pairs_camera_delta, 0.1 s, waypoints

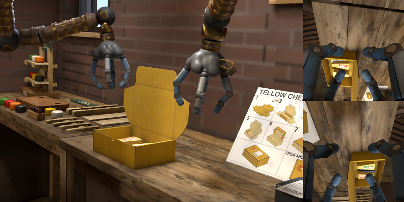R 154 10 1367, -15 94 31, -97 -21 16, 97, tips 0 -58 179, 57 0 179, 0 59 179, -59 0 179. L -167 -67 1764, 8 100 2, 3 -2 100, 65, tips 0 42 179, 43 0 178, 0 -43 178, -43 0 179. Base. Camera 452, 4 -99 -16

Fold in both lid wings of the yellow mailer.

R: position x=-31 y=-15 z=+72 rotation rx=-3.1 ry=+2.1 rz=-2.3 grip=-27 thumb thumb_x=+0 thumb_y=+13 thumb_z=+0 index index_x=-12 index_y=+0 index_z=+0 middle middle_x=+0 middle_y=-14 middle_z=+0 ring ring_x=+14 ring_y=+0 ring_z=+0 | L: position x=+61 y=+8 z=-45 rotation rx=+3.0 ry=-2.6 rz=+1.6 grip=+1 thumb thumb_x=+0 thumb_y=+0 thumb_z=+0 index index_x=+0 index_y=+0 index_z=+0 middle middle_x=+0 middle_y=+0 middle_z=+0 ring ring_x=+0 ring_y=+0 ring_z=+0 | base forward=+0 left=+0 turn_left=+0.0
